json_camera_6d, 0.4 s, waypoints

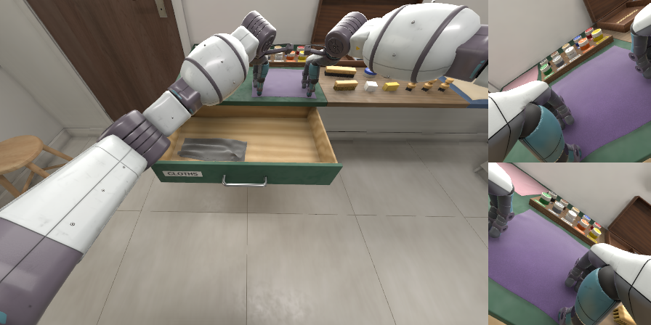R 268 -313 757, 0 62 78, 2 -78 62, 40, tips 21 28 153, 30 88 154, 6 88 154. L 64 -320 762, 1 62 78, -2 78 -62, 40, tips 22 -28 153, 30 -88 154, 6 -88 154. Base. Camera 1224, 0 -62 -79
{"right": {"position": [0.268, -0.313, 0.757], "rotation": [-1.000, -0.011, 0.011, 0.016, -0.785, 0.620], "gripper": 0.040, "thumb": [0.021, 0.028, 0.153], "index": [0.030, 0.088, 0.154], "middle": [0.006, 0.088, 0.154]}, "left": {"position": [0.064, -0.320, 0.762], "rotation": [1.000, 0.006, -0.020, -0.018, 0.782, -0.623], "gripper": 0.040, "thumb": [0.022, -0.028, 0.153], "index": [0.030, -0.088, 0.154], "middle": [0.006, -0.088, 0.154]}, "base": [0.000, 0.000, 0.000]}

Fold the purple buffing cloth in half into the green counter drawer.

{"right": {"position": [0.268, -0.311, 0.759], "rotation": [-1.000, -0.011, 0.011, 0.016, -0.780, 0.626], "gripper": 0.031, "thumb": [0.021, 0.033, 0.153], "index": [0.030, 0.085, 0.154], "middle": [0.006, 0.083, 0.154]}, "left": {"position": [0.064, -0.317, 0.765], "rotation": [1.000, 0.006, -0.020, -0.017, 0.779, -0.627], "gripper": 0.019, "thumb": [0.022, -0.035, 0.153], "index": [0.030, -0.084, 0.154], "middle": [0.006, -0.083, 0.154]}, "base": [0.000, 0.000, 0.000]}
